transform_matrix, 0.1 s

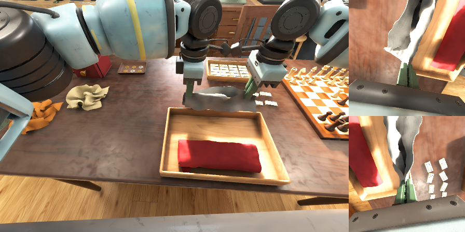R 531 -250 136, 0 1 -100, 100 -10 0, 3. L 550 -63 134, 0 0 -100, -100 10 0, 2. Base. Head -2 52. Camera 224 -3 425, 62 -2 -79, -3 -100 0
right matrix: 0.096 0.995 0.005 0.531 0.995 -0.096 0.007 -0.250 0.007 0.004 -1.000 0.136; gripper: 0.003
left matrix: -0.097 -0.995 0.004 0.550 -0.995 0.097 0.003 -0.063 -0.003 -0.003 -1.000 0.134; gripper: 0.002
base: 0.000 0.000 0.000
head: -0.035 0.907

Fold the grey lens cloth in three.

right matrix: 0.095 0.995 0.005 0.531 0.995 -0.095 0.007 -0.250 0.007 0.004 -1.000 0.136; gripper: 0.000
left matrix: -0.097 -0.995 0.004 0.550 -0.995 0.097 0.003 -0.063 -0.004 -0.003 -1.000 0.134
head: -0.051 0.908
